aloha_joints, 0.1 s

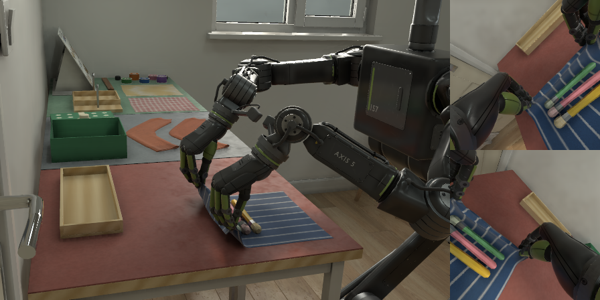R joints 85 13 -85 79 54 -74 60, 589 19 57, -2 -2 -100, 99 17 -3, 0, tips 15 43 126, 22 54 127, 3 52 126, -12 47 122, -27 49 109. L joints 52 36 -37 95 44 -83 24, 582 215 53, 0 -1 -100, -98 18 0, 0, tips 14 -39 125, 22 -51 126, 4 -52 126, -12 -47 122, -28 -49 109. Torso joints 306. Base. Camera 874 1030 476, -31 -90 -31, -95 31 4
[0.912, 0.634, -0.651, 1.665, 0.764, -1.447, 0.426, 0.00, 0.014, -0.039, 0.125, 0.022, -0.051, 0.126, 0.004, -0.052, 0.126, -0.012, -0.047, 0.122, -0.028, -0.049, 0.109, 1.478, 0.219, -1.488, 1.373, 0.934, -1.290, 1.043, 0.00, 0.015, 0.043, 0.126, 0.022, 0.054, 0.127, 0.003, 0.052, 0.126, -0.012, 0.047, 0.122, -0.027, 0.049, 0.109, 0.306, 0.000, 0.000, 0.000]

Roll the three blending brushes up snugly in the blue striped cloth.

[0.865, 0.668, -0.634, 1.749, 0.745, -1.424, 0.460, 0.00, 0.016, -0.058, 0.119, 0.020, -0.041, 0.122, 0.005, -0.046, 0.123, -0.012, -0.047, 0.122, -0.028, -0.050, 0.109, 1.470, 0.253, -1.496, 1.479, 0.879, -1.305, 1.120, 0.00, 0.017, 0.063, 0.119, 0.020, 0.043, 0.122, 0.004, 0.046, 0.123, -0.012, 0.047, 0.122, -0.027, 0.049, 0.109, 0.306, 0.000, 0.000, 0.000]
